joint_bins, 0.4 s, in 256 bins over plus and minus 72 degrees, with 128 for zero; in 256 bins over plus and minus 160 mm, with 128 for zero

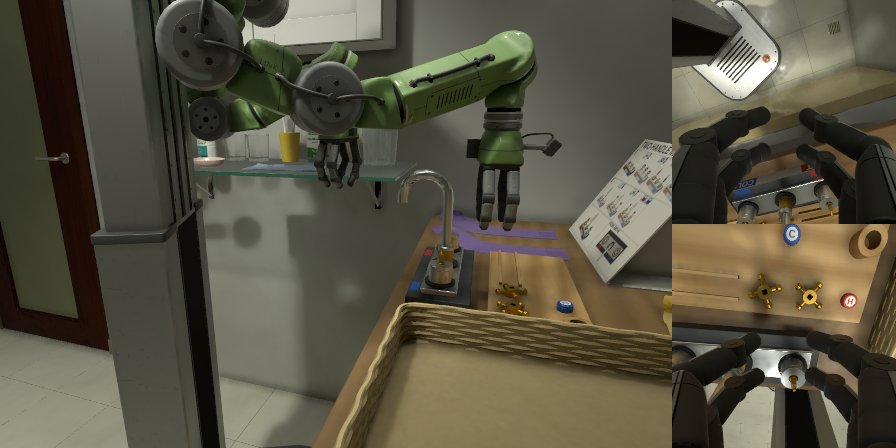R joints -11 -16 72 51 129 137 -112, 486 -116 164, -1 0 -100, -31 -95 0, 38, tips 18 -27 146, 18 27 146, -18 27 146, -18 -27 146. L joints -10 -60 56 122 72 -162 -53, 244 170 191, 0 0 -100, 70 71 0, 24, tips 18 20 147, 18 -20 147, -18 -20 147, -18 20 147. Torso joints 842. Base. Camera 155 -793 345, 8 96 -26, 100 -9 -1

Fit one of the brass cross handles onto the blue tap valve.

138 133 107 129 144 103 131 77 128 128 128 128 128 128 128 128 128 128 128 128 128 128 128 128 128 128 128 49 128 128 128 128 128 128 128 128 128 128 128 128 128 128 128 128
